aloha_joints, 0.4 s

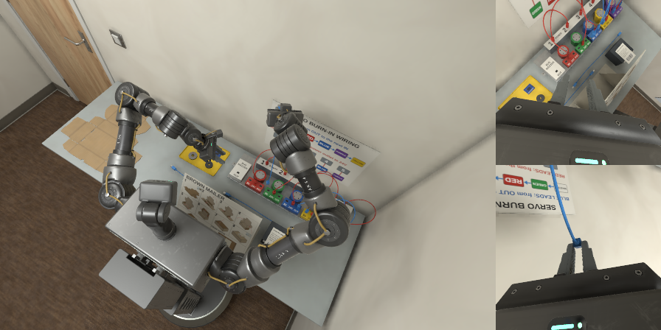R joints 144 29 -94 91 -66 14 -43, 580 -117 672, 71 41 -57, -50 86 1, 14. L joints 113 29 -77 130 -70 5 140, 444 46 384, 29 -49 -82, -86 -50 -1, 34. Torso joints 757. Base. Camera -38 -296 1404, 44 20 -88, 51 -86 6
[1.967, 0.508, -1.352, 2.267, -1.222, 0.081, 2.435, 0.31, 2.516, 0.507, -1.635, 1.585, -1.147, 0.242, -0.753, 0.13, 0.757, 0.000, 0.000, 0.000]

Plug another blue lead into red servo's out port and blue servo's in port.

[1.967, 0.509, -1.351, 2.268, -1.222, 0.081, 2.435, 0.31, 2.637, 0.348, -1.694, 1.173, -1.236, 0.452, -0.965, 0.00, 0.757, 0.000, 0.000, 0.000]
